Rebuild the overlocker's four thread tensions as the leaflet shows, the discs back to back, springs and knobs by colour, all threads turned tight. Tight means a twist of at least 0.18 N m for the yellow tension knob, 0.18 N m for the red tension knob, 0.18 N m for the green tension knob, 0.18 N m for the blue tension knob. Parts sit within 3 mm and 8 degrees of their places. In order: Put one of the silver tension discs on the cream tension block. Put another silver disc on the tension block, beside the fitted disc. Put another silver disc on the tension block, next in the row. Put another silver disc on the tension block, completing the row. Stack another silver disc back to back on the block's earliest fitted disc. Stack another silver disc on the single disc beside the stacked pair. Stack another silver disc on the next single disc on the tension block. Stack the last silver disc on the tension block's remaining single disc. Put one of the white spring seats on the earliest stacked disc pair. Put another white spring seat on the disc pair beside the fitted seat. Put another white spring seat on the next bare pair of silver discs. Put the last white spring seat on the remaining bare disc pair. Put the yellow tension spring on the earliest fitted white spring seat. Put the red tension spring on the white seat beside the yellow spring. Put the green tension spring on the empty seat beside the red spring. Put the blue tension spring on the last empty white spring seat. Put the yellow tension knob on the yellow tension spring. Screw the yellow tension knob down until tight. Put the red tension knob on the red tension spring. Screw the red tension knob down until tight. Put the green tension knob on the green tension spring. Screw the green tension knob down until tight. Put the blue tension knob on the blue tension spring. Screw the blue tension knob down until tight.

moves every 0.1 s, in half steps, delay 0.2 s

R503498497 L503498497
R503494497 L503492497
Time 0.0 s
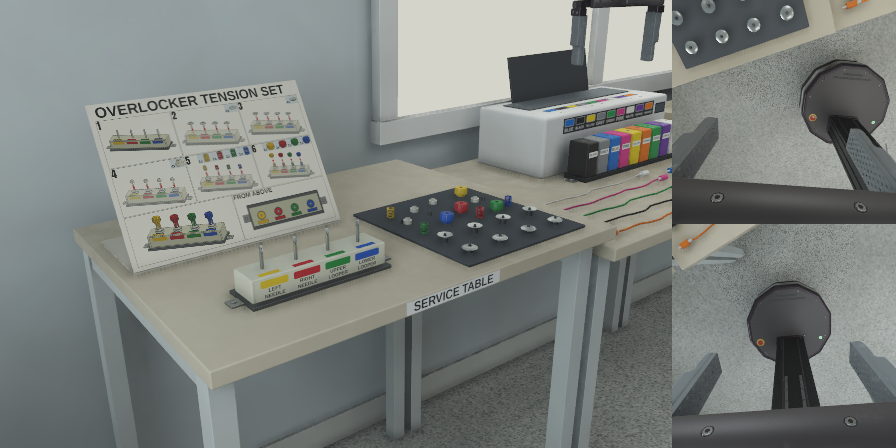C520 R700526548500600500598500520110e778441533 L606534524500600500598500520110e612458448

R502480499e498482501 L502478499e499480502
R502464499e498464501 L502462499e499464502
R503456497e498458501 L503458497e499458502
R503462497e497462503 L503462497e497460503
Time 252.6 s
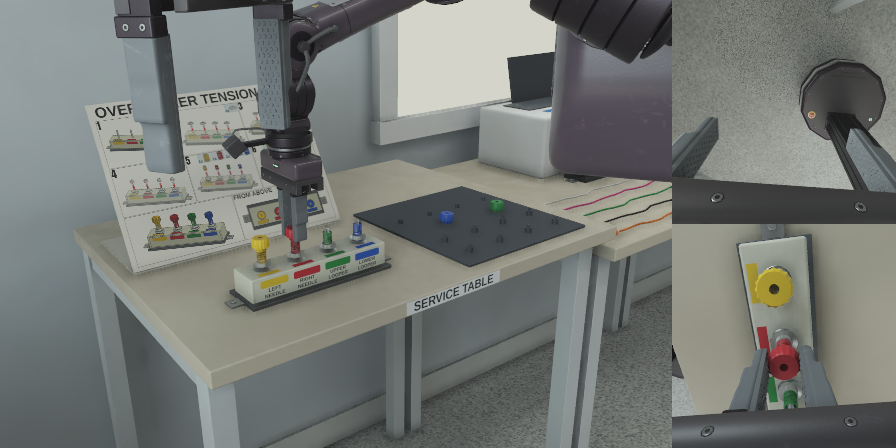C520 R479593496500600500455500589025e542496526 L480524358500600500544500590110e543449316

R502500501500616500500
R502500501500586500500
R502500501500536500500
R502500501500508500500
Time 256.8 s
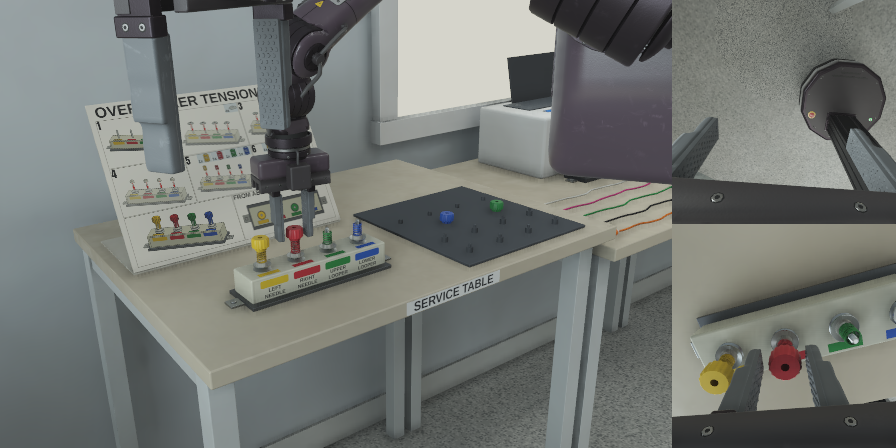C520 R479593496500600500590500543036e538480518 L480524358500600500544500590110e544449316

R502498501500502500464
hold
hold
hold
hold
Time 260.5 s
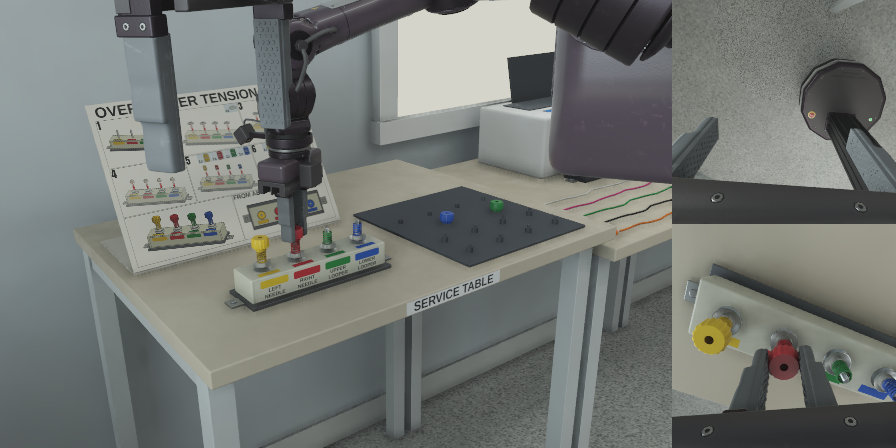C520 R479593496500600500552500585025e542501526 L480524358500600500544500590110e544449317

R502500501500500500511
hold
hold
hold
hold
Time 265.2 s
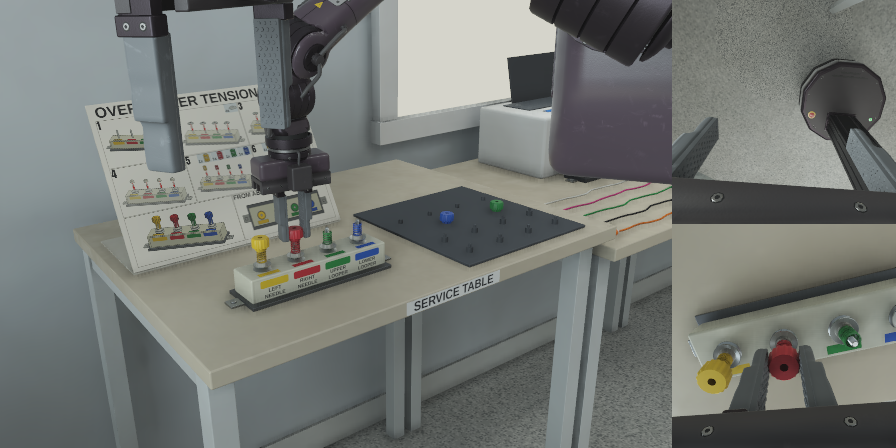C520 R479593496500600501590499544025e538481518 L480524358500600500544500590110e544449317

R502500501500608500500
R502500501501614502500
R502500499501616502500
R502500499500616500500
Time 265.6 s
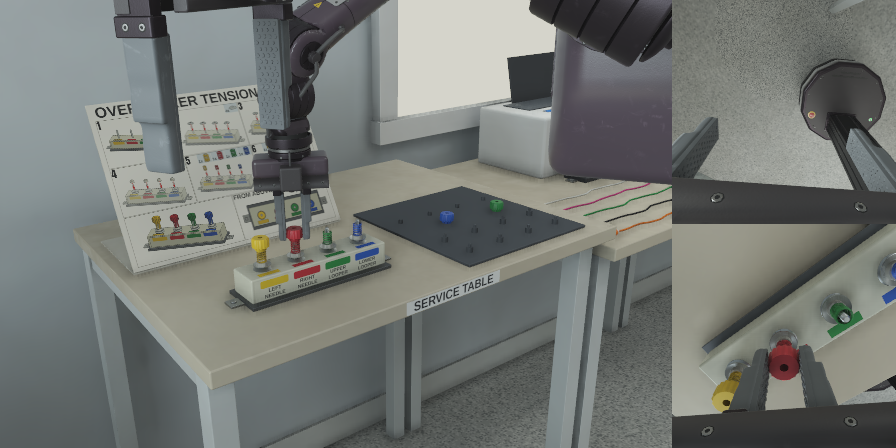C520 R479593496501600500600499496025e539485520 L480524358500600500544500590110e544449317

R502500499500614500500
R502500501501616502500
R502500501501616502500
R502500501500616500500e502522506
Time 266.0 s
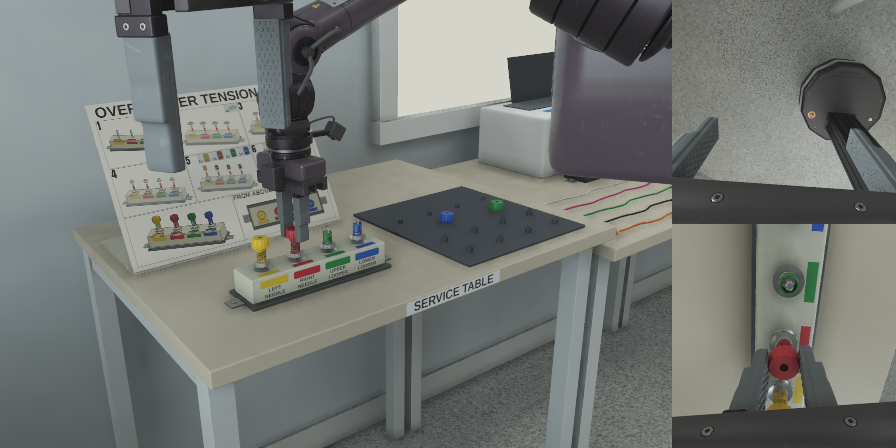C520 R479593496501600500560500420025e540492524 L480524358500600500544500590110e544449317

R502500501500616500500e498510499 Le492496500
R501500502500616500500e498508499
R501500502500616500500e496502495 Le494502502
R501500502502616499500e494504495
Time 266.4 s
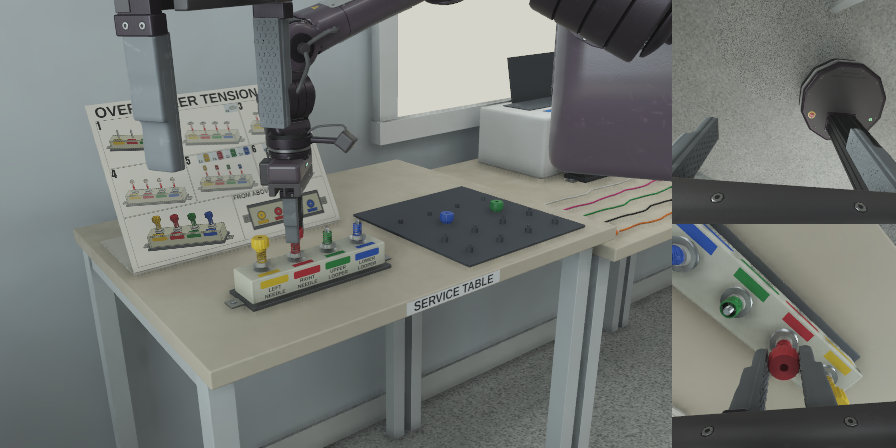C520 R479594496500600500476500403025e541497525 L480524358500600500544500590110e544448316

R502500501502616499500e496504495
R502500501500616500500e497496497
R502500501500614500500e496498495 Le497496503
R502500501502616499500e495500497
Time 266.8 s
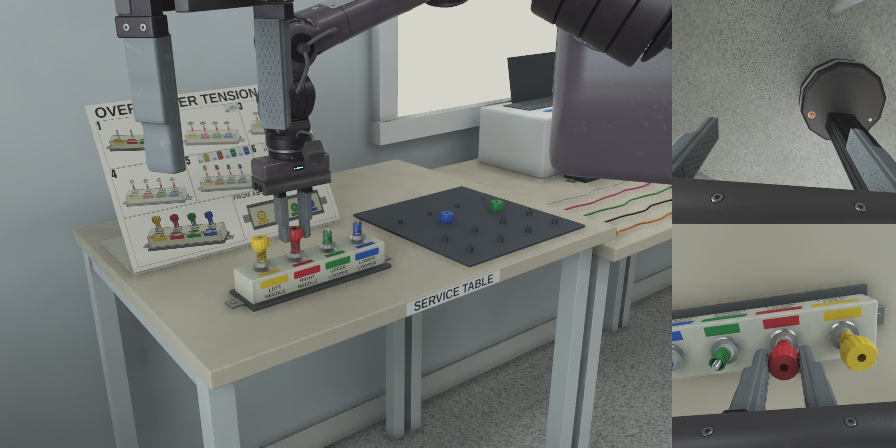C520 R479594496500600500409500458025e542497526 L480524358500600500544500590110e544449317

R502500501502616499500e495506497
R502500501500616500500e496502495 Le494498502
R502500501500616500500e498504499
R502500501500616500500e498502499
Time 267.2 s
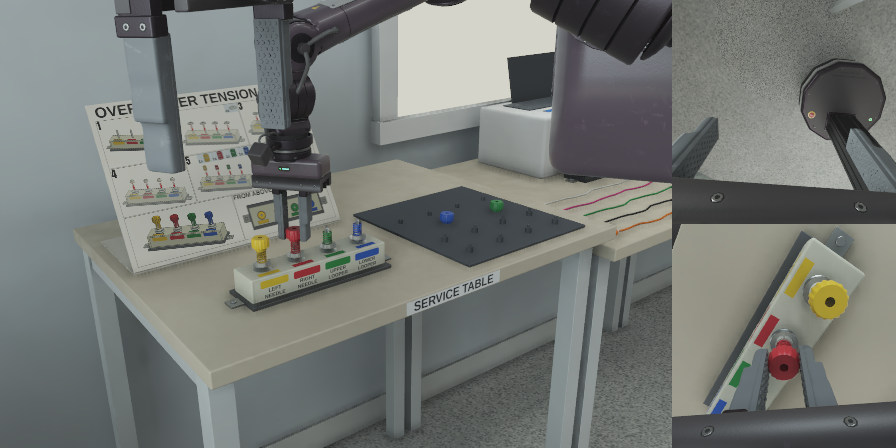C520 R479594496500600500410500543025e542497526 L480524358500600500544500590110e544448317

R502500501500616500500e497502497 Le496498501
R502500501500614500500e497502497
R502500501500616500500
R502500501500616500500e502520501
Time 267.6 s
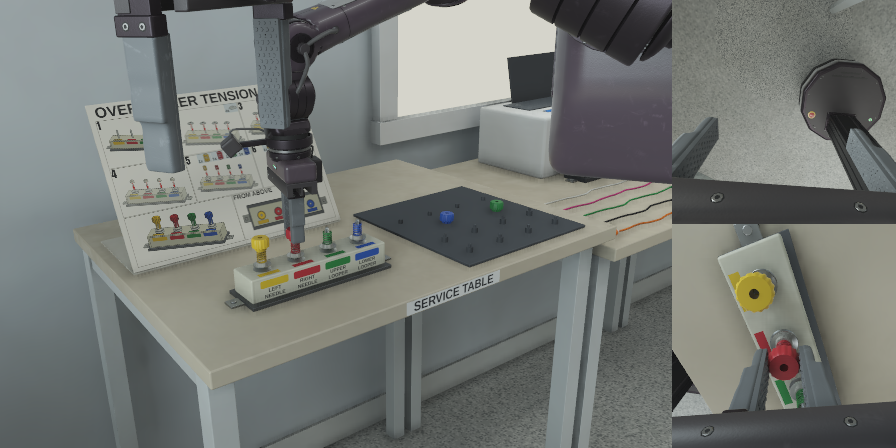C520 R479594496500600500476500597025e542497526 L480524358500600500544500590110e544449317

R502500501500586500500
R502500501500538500500
hold
hold
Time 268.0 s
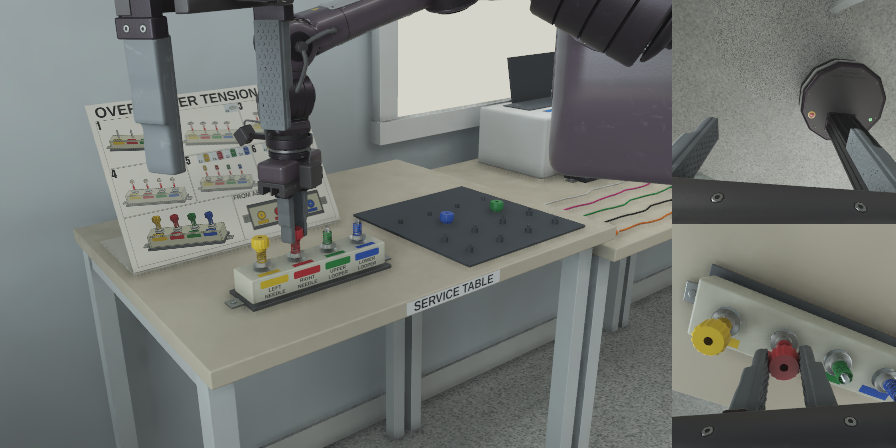C520 R479594496500600500553500585025e542501526 L480524358500600500544500590110e544449317

R502500501500500500511
hold
hold
hold
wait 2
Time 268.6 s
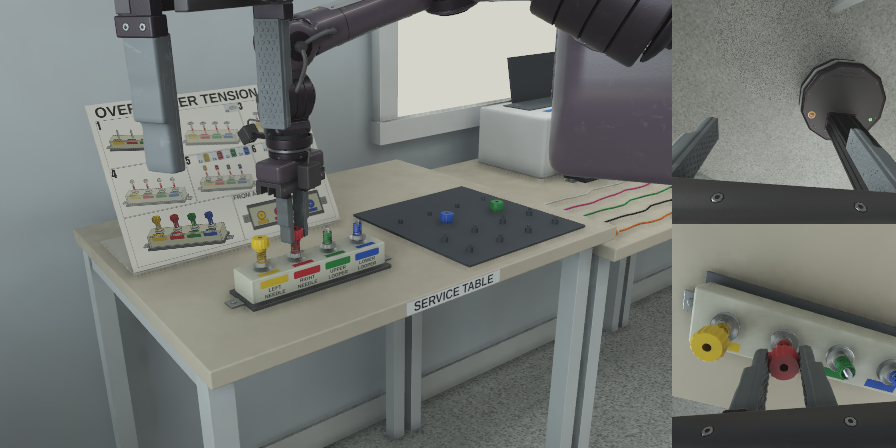C520 R479594496500600500556500583026e542501526 L480524358500600500544500590110e544449317

R504498499500488500500
R504498499500446500500
R502498499500406500500
R502498501500390500500e491470490
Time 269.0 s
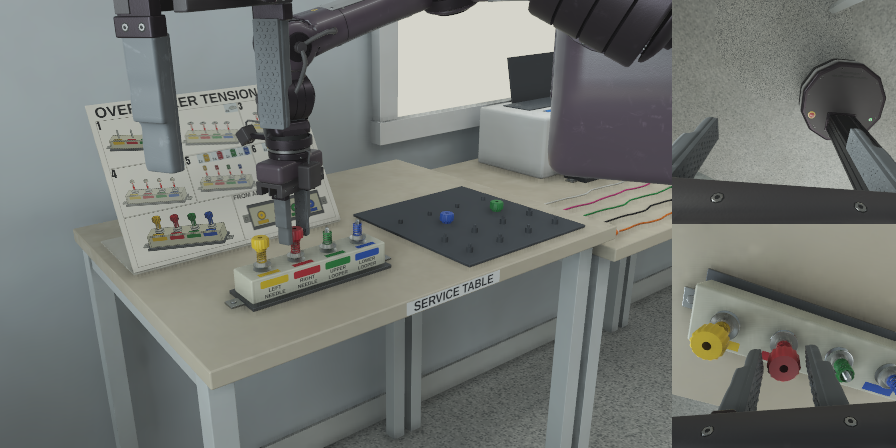C520 R479594496500600500548500588036e542501526 L480524358500600500544500590110e544449317

R502498501500386500500
R502498501500386500500
R502500501500386500500
R502498501498386501500e492468486
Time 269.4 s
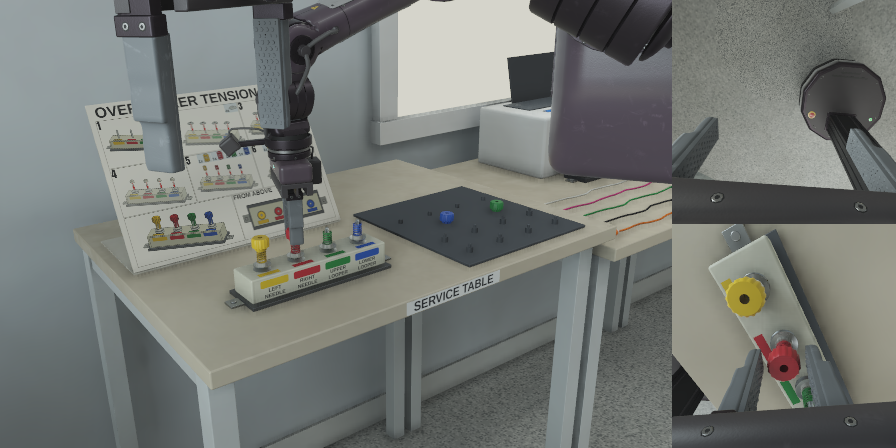C520 R479594496501600500467500594036e541495525 L480524358500600500544500590110e544449317

R502498501498386501500
R504498501501386502500
R504498499501386502500
R502498499500386500500e492488488
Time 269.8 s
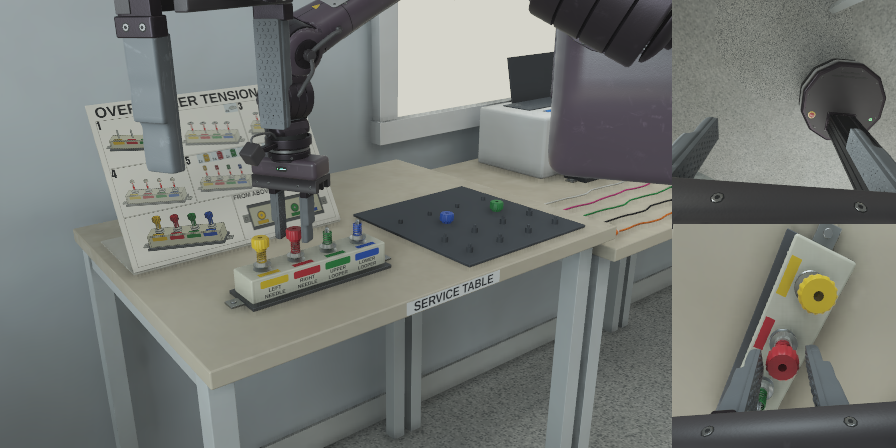C520 R479594496500600500406500535036e540489522 L480524358500600500544500590110e544449317

R502498501500398500500e498504499
R502500501500440500500
hold
R502500501500498500500
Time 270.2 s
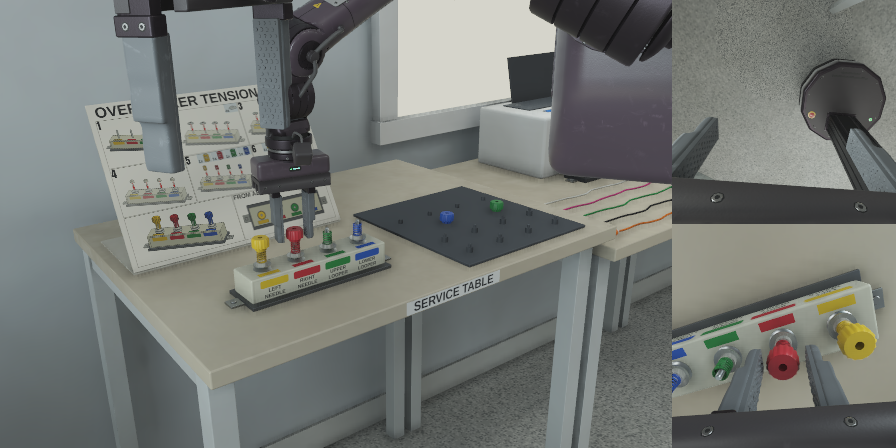C520 R479594496500600500409500459036e539486521 L480524358500600500544500590110e544449317

R504498501
R504498501500500500464
hold
hold
hold
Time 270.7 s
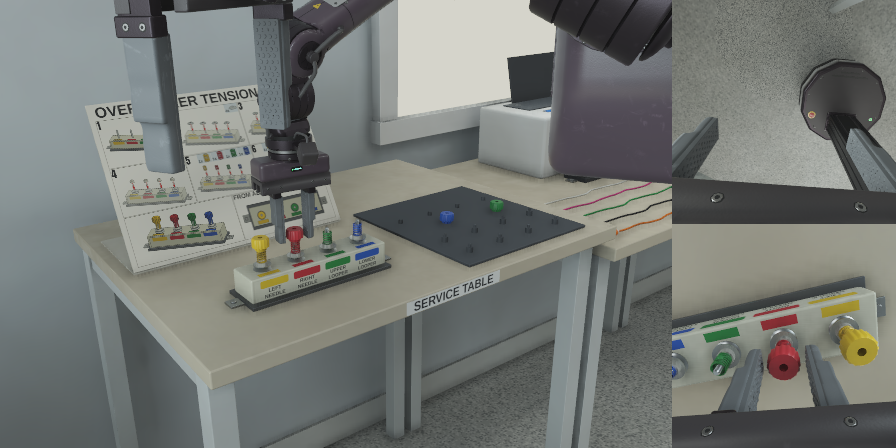C520 R479594496500600500410501456036e539486521 L480524358500600500544500590110e544449317

hold
hold
R502500499500510500500
R502500499500550500500
R502500499500588500500
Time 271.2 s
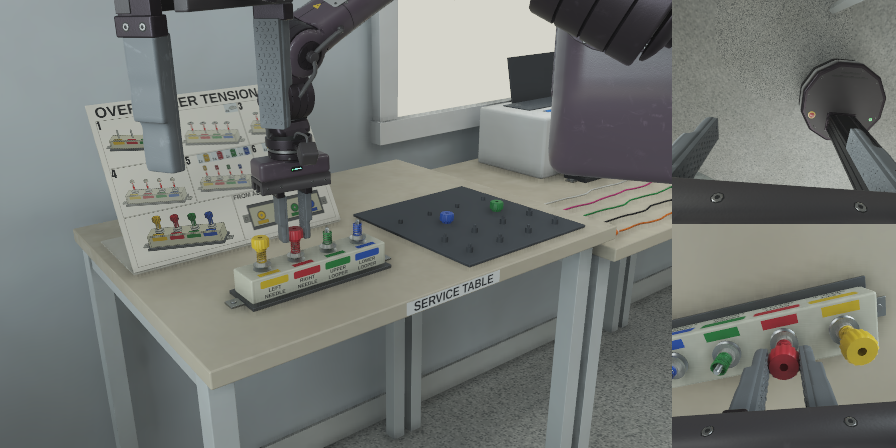C520 R479594496501600500410501456025e539486521 L480524358500600500544500590110e544449317

R502500499500604500500
R502500499501606502500
R502500499501606502500
R502500499500606500500e501522504
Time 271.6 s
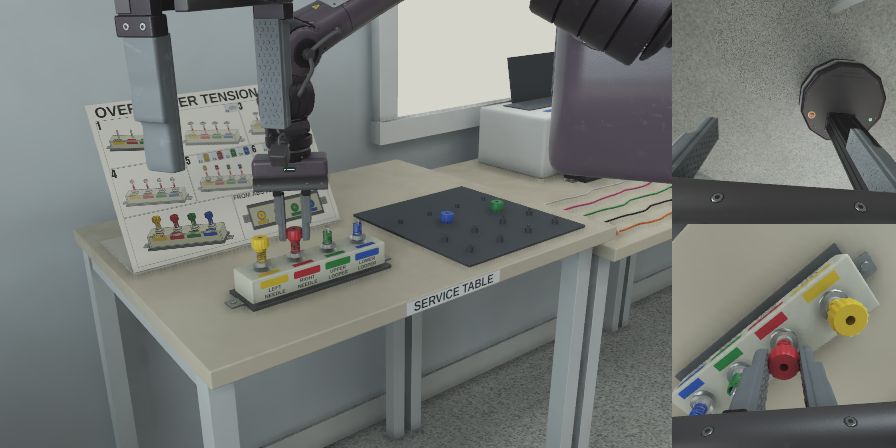C520 R479594496501600500400501510025e540491523 L480524358500600500544500590110e544449317

R502500499500606500500
R502500499500606500500e501520502
R501500502501606502500e500508500
R501500502501596502500e499500498
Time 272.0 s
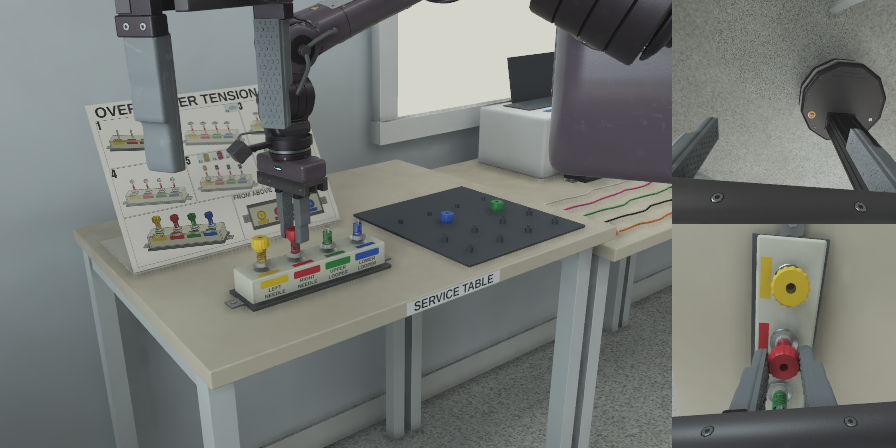C520 R479594496501600500439500579025e541497525 L480524358500600500544500590110e544449317

R501500502500558500500
hold
R504500501
hold
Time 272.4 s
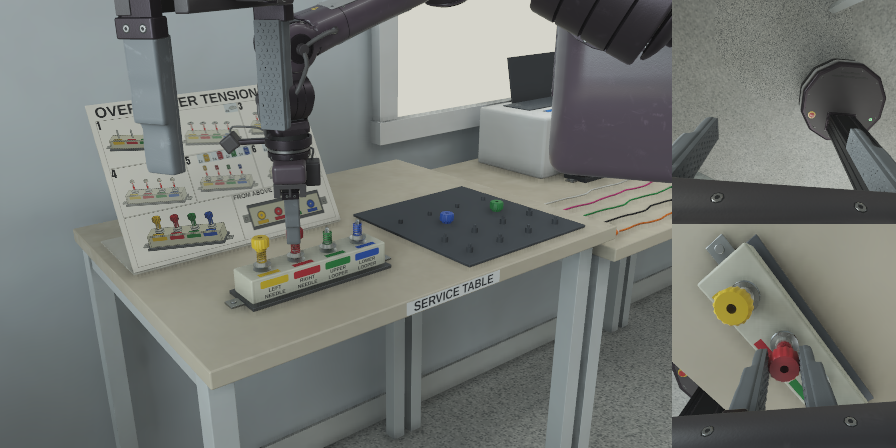C520 R479594496500600500498500600025e541498525 L480524358500600500544500590110e544449317

R504500501500510500500
R504500501500540500500
R504500501500562500500
R504500501500542500500
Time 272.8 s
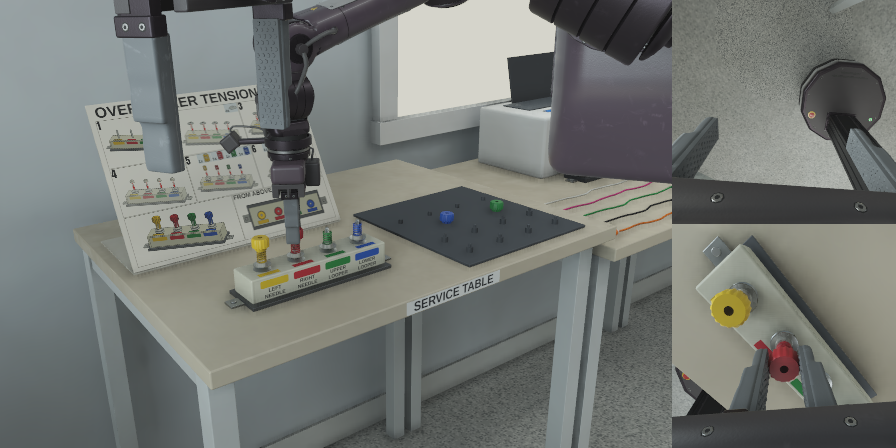C520 R479594496500600500501500600024e541498525 L480524358500600500544500590110e544449317

R504500501500516500500
hold
hold
R502500501500502500515
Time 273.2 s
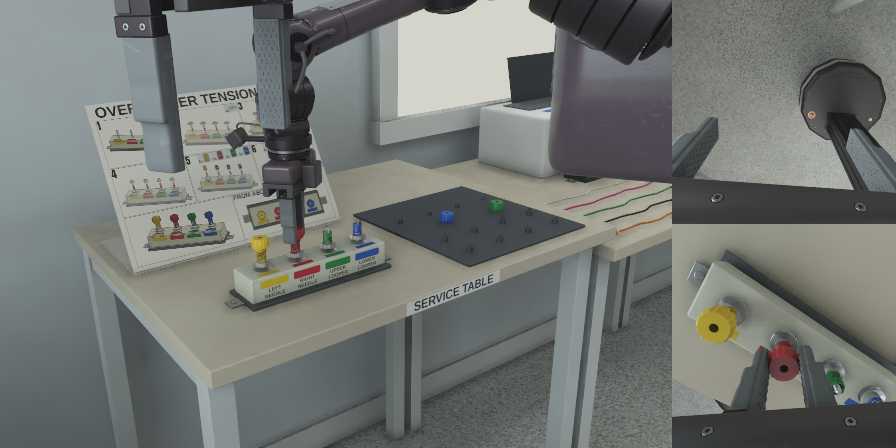C520 R479594496500600500529500596025e542500526 L480524358500600500544500590110e544449317

hold
hold
hold
hold
hold
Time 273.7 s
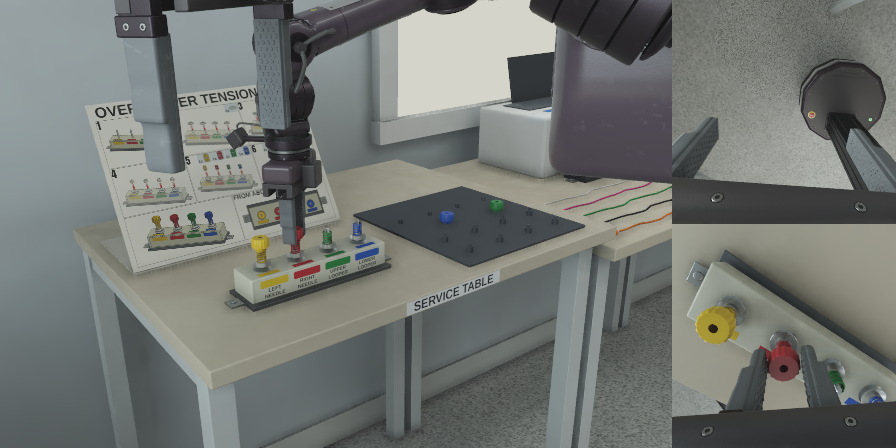C520 R479594496501600500530500595036e542500526 L480524358500600500544500590110e544449317

R504492499e497488497
R504476501e498472501
R511462507e509462508
R538468528500494500500e531472528
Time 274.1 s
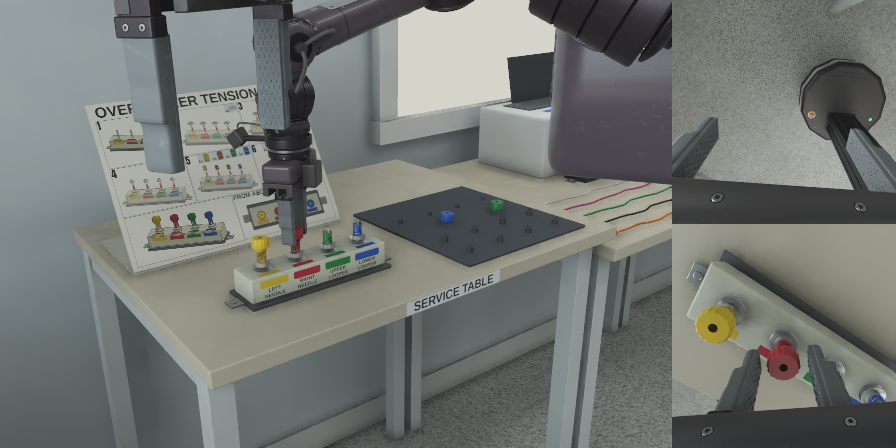C520 R479593496501600500530500595040e542499526 L480524358500600500544500590110e544449317

R563482550500488500500e556484548
R577496563500488500500e568490553
R585506567500488500500e576494550
R585508567500486500500e581498547
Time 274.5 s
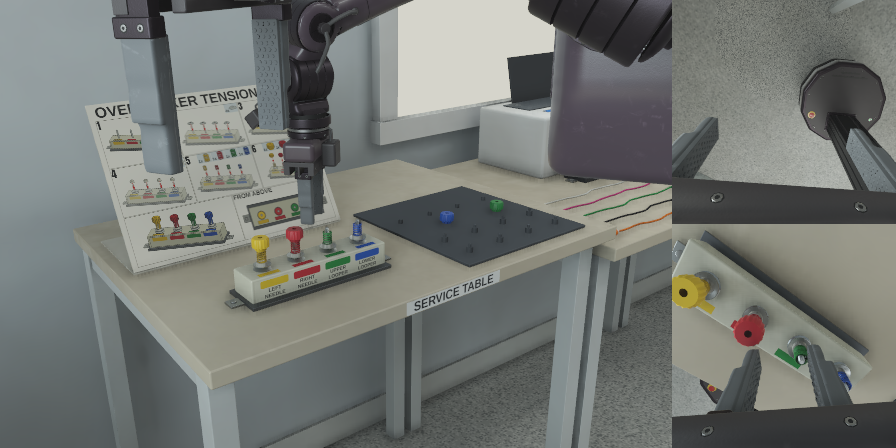C520 R488587504500600500525500597040e549493532 L480524358500600500544500590110e544449317

R582508565500486500500e580500539
R585510567500486500500e585500533
R585510567500486500500
R585510567500488500500
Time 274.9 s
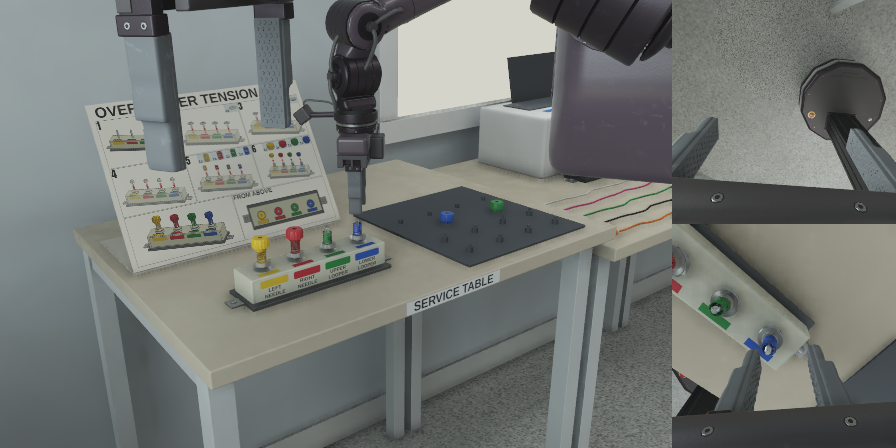C520 R507590519500600500515500599040e568492543 L480524358500600500544500590110e544449317

R585514567499488498500
R585514567500486500500
R582514565500486500500
R582516565502488499500
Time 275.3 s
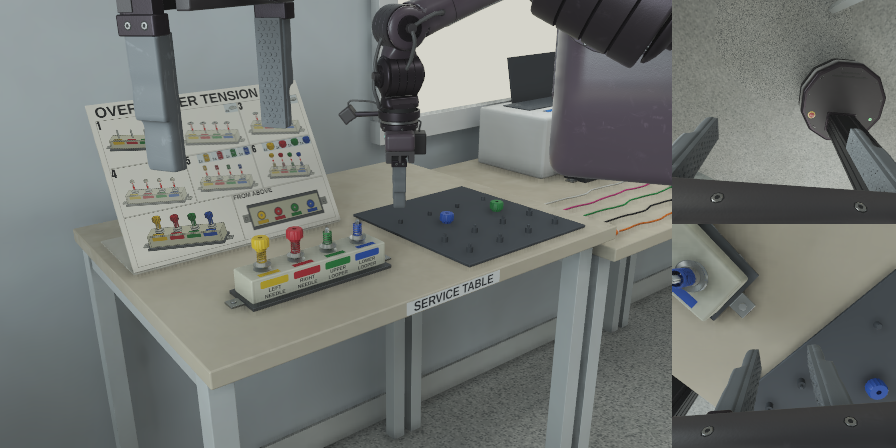C520 R525592534500600500504500600040e589494548 L480524358500600500544500590110e544449317

R584516565502488499500
R584514565500486500500
R582514565500486500500
R582514565500486500500
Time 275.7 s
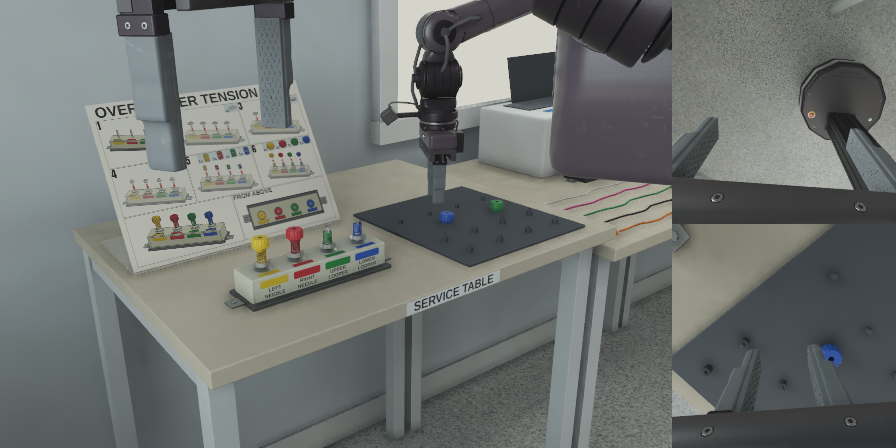C520 R543596548500600500494500600040e609498547 L480524358500600500544500590110e544449317

R584514565502486499500
R584514565502486499500
R579516562500486500500
R567518551499488498500
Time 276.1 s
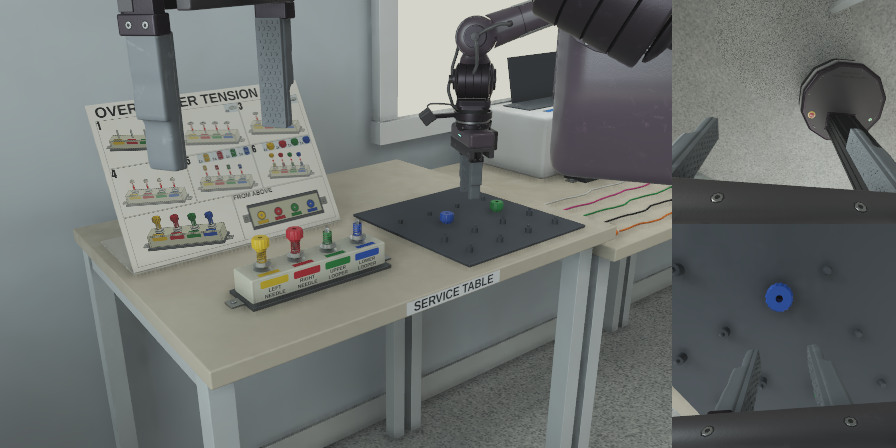C520 R562600563500600500484500599040e625501543 L480524358500600500544500590110e544449317

R551518539502488499500
R530520524502490499500
R516518512502492499500
hold
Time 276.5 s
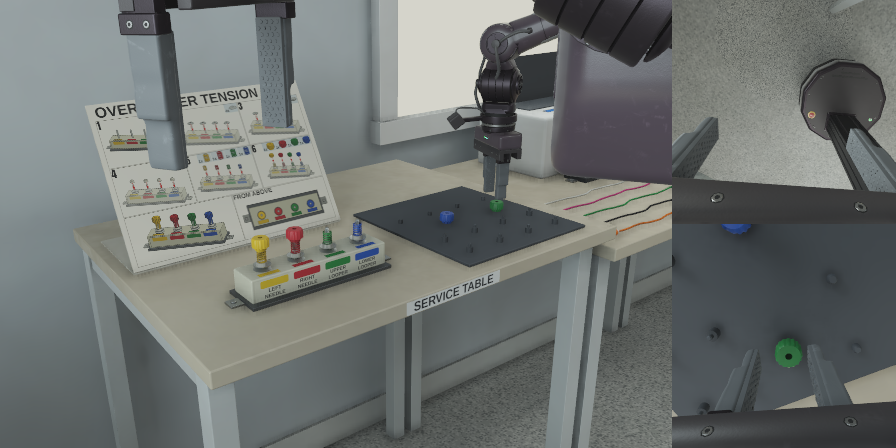C520 R575604574500600500474500597040e632503540 L480524358500600500544500590110e543449317

hold
R501498498
R501498498
hold
R498498494
